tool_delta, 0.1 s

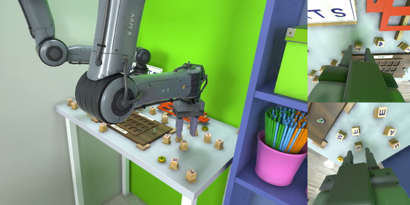R 129 425 720, 0 100 0, 97 0 23, 40. L -45 442 1035, 0 100 0, 56 0 -83, 40. Base. Camera 495, 2 40 92, 100 -4 0

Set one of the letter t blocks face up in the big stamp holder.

R500500500 L499499505500500499500 B500500500
